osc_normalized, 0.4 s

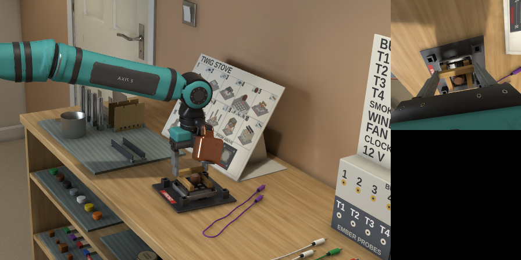R 579 -340 66, 0 -1 -100, 90 -43 0, 79. Base. Camera -669 -1296 795, 74 56 -36, 62 -79 4

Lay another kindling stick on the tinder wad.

[-0.005, 0.000, -0.012, 0.000, 0.000, 0.000, -0.23, 0.000, 0.000, 0.000]
